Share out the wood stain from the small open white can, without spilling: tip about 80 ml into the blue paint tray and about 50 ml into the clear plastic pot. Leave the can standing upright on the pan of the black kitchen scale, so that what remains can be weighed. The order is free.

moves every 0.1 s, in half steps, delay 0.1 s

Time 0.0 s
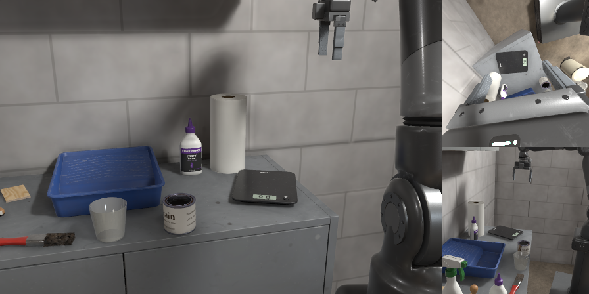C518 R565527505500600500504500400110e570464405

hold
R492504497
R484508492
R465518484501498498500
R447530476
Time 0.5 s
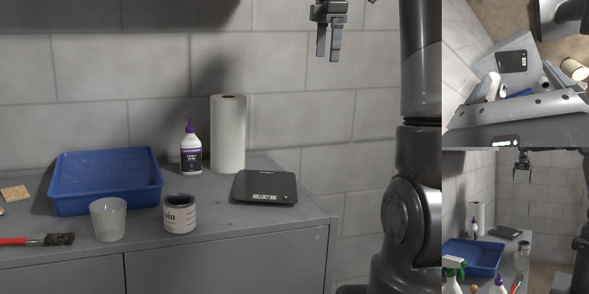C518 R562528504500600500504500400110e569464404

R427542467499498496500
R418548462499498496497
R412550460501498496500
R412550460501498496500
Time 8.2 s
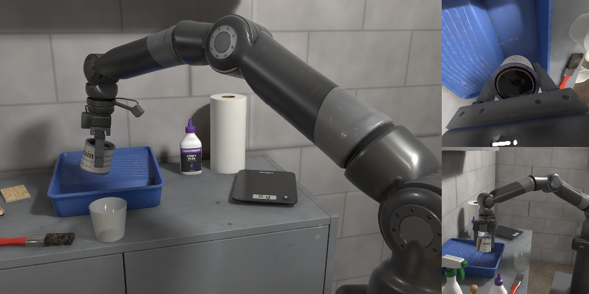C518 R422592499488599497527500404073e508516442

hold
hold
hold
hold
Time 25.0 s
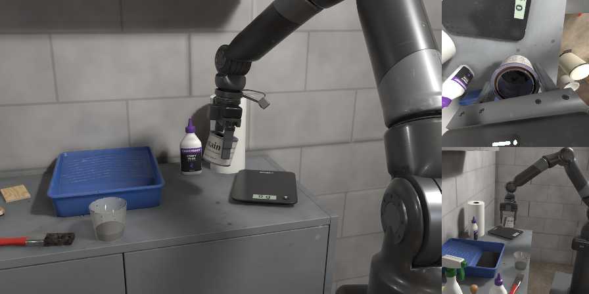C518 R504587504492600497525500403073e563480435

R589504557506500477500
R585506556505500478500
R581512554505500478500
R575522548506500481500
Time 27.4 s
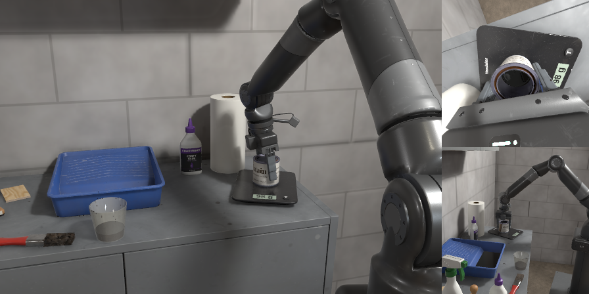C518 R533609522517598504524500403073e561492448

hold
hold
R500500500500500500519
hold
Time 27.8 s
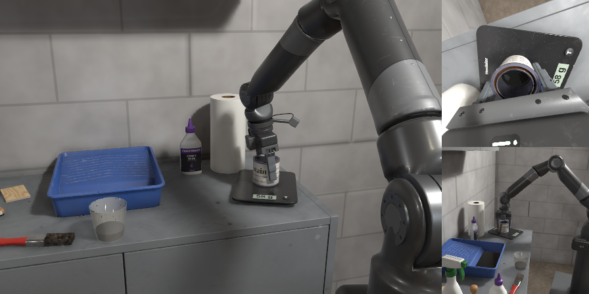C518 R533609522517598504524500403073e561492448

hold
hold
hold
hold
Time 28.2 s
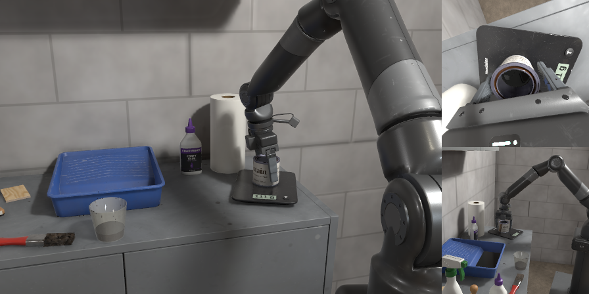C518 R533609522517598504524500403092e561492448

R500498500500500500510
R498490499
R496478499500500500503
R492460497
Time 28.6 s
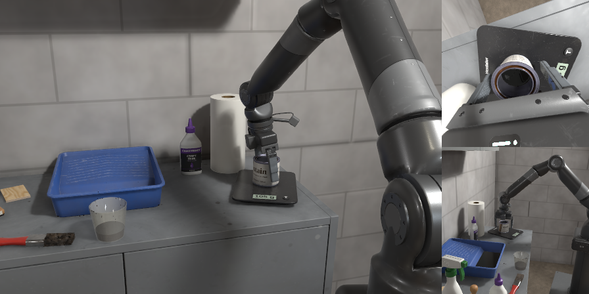C518 R532608522517598504524500403104e561492448

R490444499
R488428498
R487418496500500500504
R487422496
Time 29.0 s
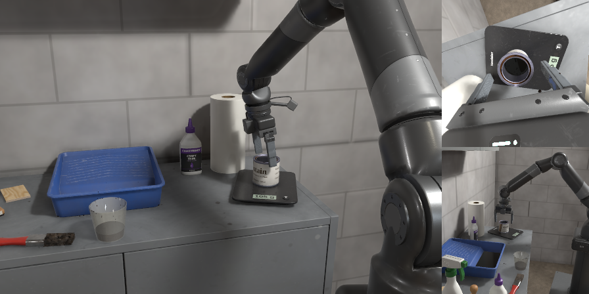C518 R530596522517598504524500403107e561487444

R489434496
R492454497
R494470498
R497486501
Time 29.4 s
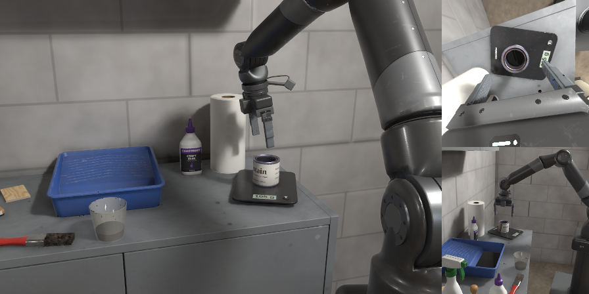C518 R528583521517598504524500403108e561483439

hold
hold
hold
hold
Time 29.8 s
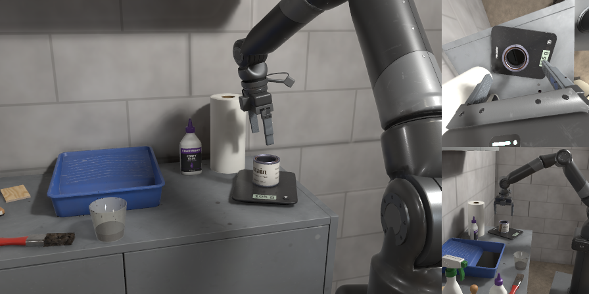C518 R528582521517598504524500403108e561482438

hold
hold
hold
hold
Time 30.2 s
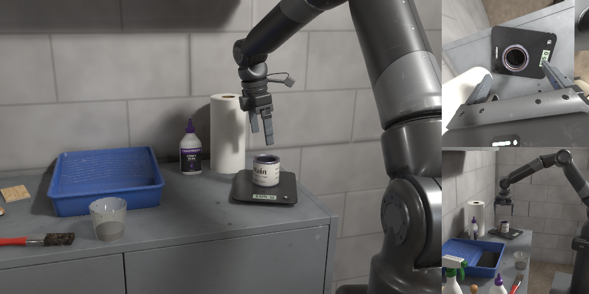C518 R528582521517598504524500403108e561482438

hold
hold
hold
hold
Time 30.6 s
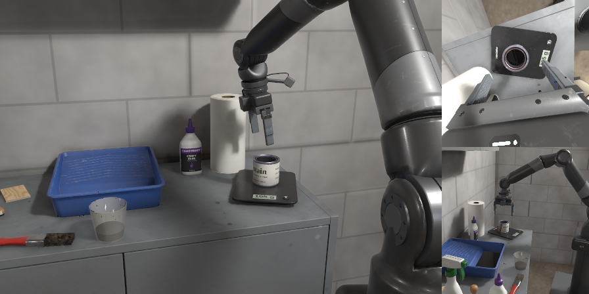C518 R528582521517598504524500403108e561482438

hold
hold
hold
hold
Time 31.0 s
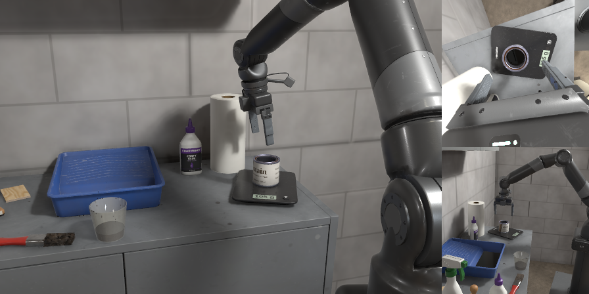C518 R528582521517598504524500403108e561482438

done
